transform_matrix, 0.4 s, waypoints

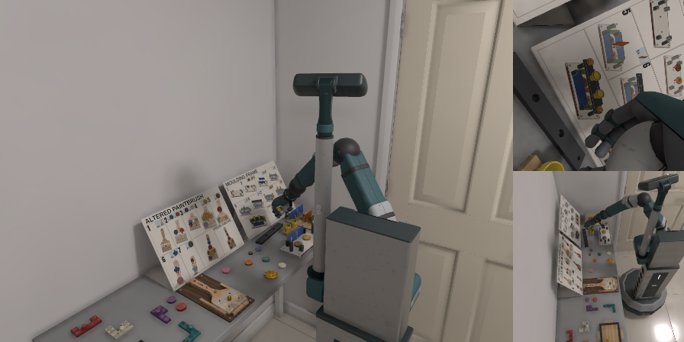R 295 571 98, 37 3 -93, -7 100 0, 22, tips 15 28 125, 24 65 126, 6 65 125. Base. Camera -979 -308 870, 73 59 -33, 62 -78 -3
matrix: -0.927 -0.072 0.367 0.295 -0.067 0.997 0.028 0.571 -0.368 0.001 -0.930 0.098; gripper: 0.022; thumb: 0.015 0.028 0.125; index: 0.024 0.065 0.126; middle: 0.006 0.065 0.125
base: 0.000 0.000 0.000

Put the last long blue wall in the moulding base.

matrix: -0.927 -0.072 0.367 0.295 -0.066 0.997 0.029 0.570 -0.368 0.002 -0.930 0.097; index: 0.024 0.065 0.125
base: 0.011 0.000 0.000
